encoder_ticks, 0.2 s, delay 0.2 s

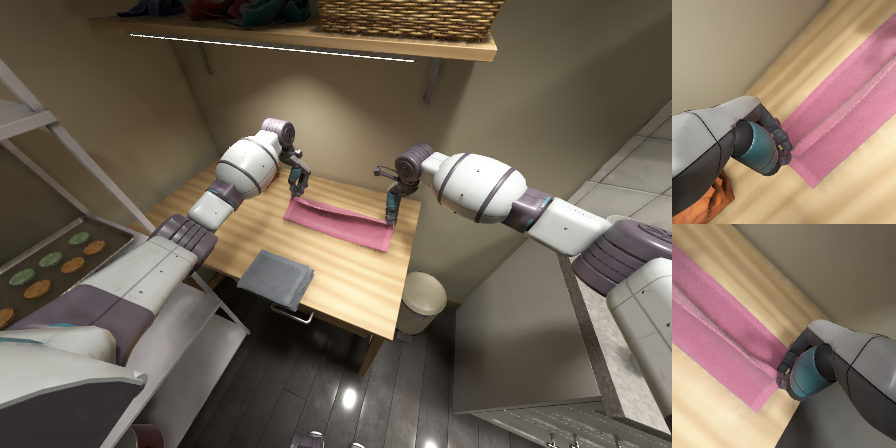R joints 84 30 -81 84 64 -80 54, 734 -62 909, -45 0 -89, 89 1 -45, 0, tips 23 52 150, 29 71 154, 6 66 152. L joints 65 29 -32 66 45 -92 -10, 809 326 911, -40 18 -90, -82 37 44, 0, tips 22 -52 151, 31 -68 154, 6 -67 153. Torso joints 532. Base. Head 12 48. Camera 152 17 1506, 65 14 -74, 21 -98 0
3005,2386,1129,3006,2776,1132,2664,0,23,52,150,29,71,154,6,66,152,2784,2376,1689,2803,2561,1005,1929,0,22,-52,151,31,-68,154,6,-67,153,532,0,0,2048,2184,2594

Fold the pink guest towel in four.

2996,2324,1136,2844,2827,1128,2561,0,24,71,142,29,54,147,6,63,151,2866,2299,1644,2591,2529,1028,1869,0,24,-73,142,29,-52,147,6,-62,150,532,0,0,2048,2184,2594
